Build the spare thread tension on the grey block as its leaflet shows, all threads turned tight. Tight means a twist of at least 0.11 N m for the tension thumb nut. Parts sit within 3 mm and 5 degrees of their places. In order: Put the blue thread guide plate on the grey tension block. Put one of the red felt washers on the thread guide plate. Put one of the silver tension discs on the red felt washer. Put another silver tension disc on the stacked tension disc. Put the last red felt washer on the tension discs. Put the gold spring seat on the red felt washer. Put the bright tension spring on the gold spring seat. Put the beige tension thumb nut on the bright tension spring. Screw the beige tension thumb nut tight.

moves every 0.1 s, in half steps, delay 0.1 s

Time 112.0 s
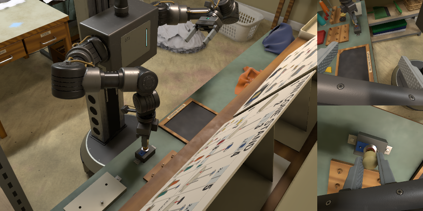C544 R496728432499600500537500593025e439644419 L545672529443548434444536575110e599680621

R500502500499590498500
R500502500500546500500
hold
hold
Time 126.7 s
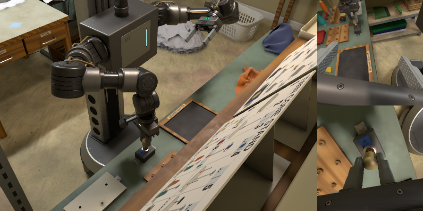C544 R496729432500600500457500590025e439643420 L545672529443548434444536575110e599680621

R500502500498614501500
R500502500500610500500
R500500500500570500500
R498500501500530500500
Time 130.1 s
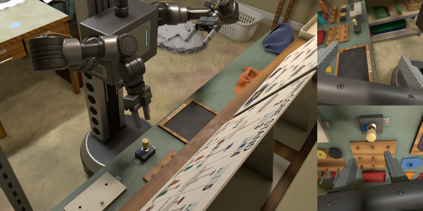C544 R494704434520595477551510586050e425627428 L545672529443548434444536575110e599680621

hold
hold
hold
hold
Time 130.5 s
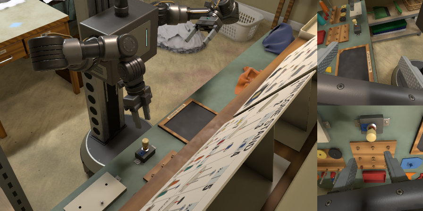C544 R494704434520595477551510586050e425627428 L545672529443548434444536575110e599680621

hold
hold
hold
hold
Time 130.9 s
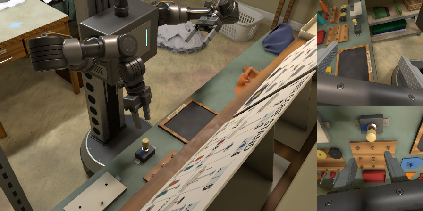C544 R494704434520595477551510586050e425627428 L545672529443548434444536575110e599680621

done
